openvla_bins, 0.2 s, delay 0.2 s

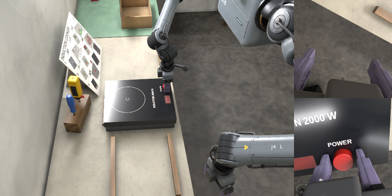R 98 -59 1464, 1 68 73, -7 -73 68, 44. L 236 301 997, 0 68 73, -36 -68 64, 94. Base. Camera 1900, 0 -68 -73

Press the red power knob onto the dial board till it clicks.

128 126 126 128 128 128 119 128 128 128 128 128 128 254 128 128 128
